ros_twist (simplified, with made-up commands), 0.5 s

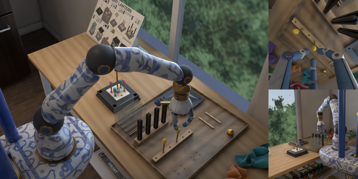R 509 -235 151, -2 -7 -100, 94 33 -4, 28, tips 0 -22 147, 19 11 147, -19 11 147. Base. Camera -152 -791 1135, 45 58 -68, 79 -61 0

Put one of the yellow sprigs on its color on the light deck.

twist: {linear: {x: -0.001, y: -0.002, z: -0.021}, angular: {x: -0.01, y: -0.01, z: 0.00}}
gripper: {position: 0.028}
thumb: {thumb_x: 0.000, thumb_y: 0.000, thumb_z: 0.000}
index: {index_x: 0.000, index_y: 0.000, index_z: 0.000}
middle: {middle_x: 0.000, middle_y: 0.000, middle_z: 0.000}
cmd_vel: {linear: {x: 0.000, y: 0.000}, angular: {z: 0.000}}
